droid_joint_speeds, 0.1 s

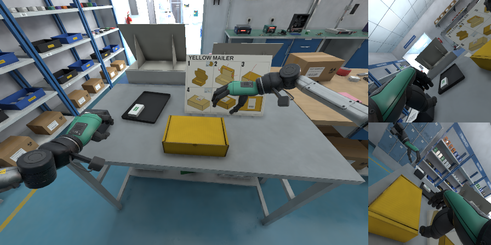R joints 80 43 -69 76 124 -58 -68, 599 -99 151, 16 35 -92, 10 92 37, 60, tips 15 9 125, 21 84 125, 4 85 125, -12 85 122, -28 87 109. L joints 65 102 -86 142 -23 -45 102, 460 319 135, 64 9 -77, -77 6 -63, 26, tips 15 -26 124, 21 -67 126, 4 -67 126, -12 -68 122, -27 -70 109. Torso joints 237. Base. Head 6 35. Camera 146 9 474, 73 8 -67, 10 -99 -1

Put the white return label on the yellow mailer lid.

[-0.04, 0.14, 0.03, 0.10, 0.08, 0.01, 0.15, 0.38, 0.000, 0.000, 0.000, 0.000, 0.000, 0.000, 0.000, 0.000, 0.000, 0.000, 0.000, 0.000, 0.000, 0.000, 0.000, 0.39, 0.40, -0.48, -0.34, -0.69, 0.40, 0.59, 0.73, 0.000, 0.000, 0.000, 0.000, 0.000, 0.000, 0.000, 0.000, 0.000, 0.000, 0.000, 0.000, 0.000, 0.000, 0.000, 0.000, 0.000, 0.000, 0.00, 0.00, 0.00]
